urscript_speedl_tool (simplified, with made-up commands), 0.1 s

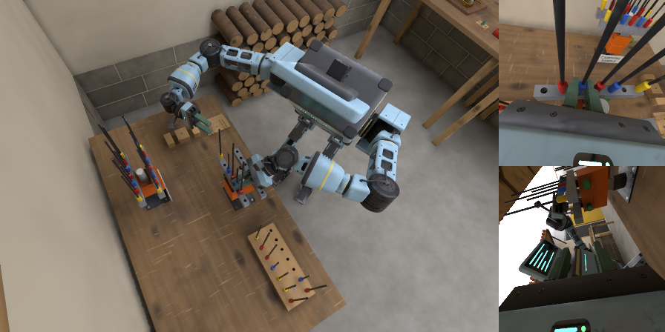R -105 938 670, 82 0 -57, 1 100 0, 44. L 17 901 402, -78 57 -24, -29 0 96, 14. Base. Camera 1876, 6 88 47, 100 -7 0

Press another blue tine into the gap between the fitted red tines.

right: speedl(in_tool([0.000, 0.000, 0.000, 0.00, 0.00, 0.00]), a=5)
right: rq_move(153)
left: speedl(in_tool([0.000, 0.000, 0.000, 0.00, 0.00, 0.00]), a=5)
left: rq_move(189)
set_base([0.000, 0.000, 0.00])
